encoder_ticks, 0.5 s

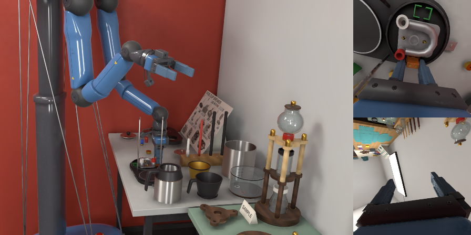R joints 30 -1 138 0 -59 0, 509 -464 545, 85 -49 -21, 50 87 0, 94. L joints -32 6 66 0 -73 52, 394 19 40, 0 0 -100, -33 94 0, 35. Torso joints 845. Base. Camera 594 -1808 781, -7 96 -28, 99 9 7
2391,2040,3612,2052,1380,2046,94,1682,2121,2803,2046,1222,2636,35,845,0,0,2048

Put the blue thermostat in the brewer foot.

2391,2040,3613,2051,1380,2047,94,1723,2063,2968,2069,1098,2592,30,845,0,0,2048
